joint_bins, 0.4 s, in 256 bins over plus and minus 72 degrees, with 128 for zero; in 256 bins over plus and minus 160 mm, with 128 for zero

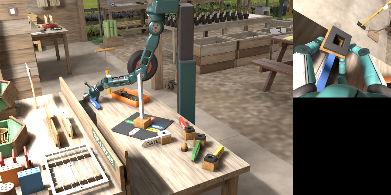R joints 3 14 69 -26 -27 150, 591 -144 28, 32 -67 -67, -90 -43 0, 48, tips 0 -59 155, 16 9 156, -17 10 155. Torso joints 636. Base. Camera 162 2054 892, 0 -93 -38, -100 2 -5

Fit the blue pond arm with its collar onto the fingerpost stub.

128 126 137 134 122 121 57 128 129 127 123 125 124 128 128 128 128 128 128 128
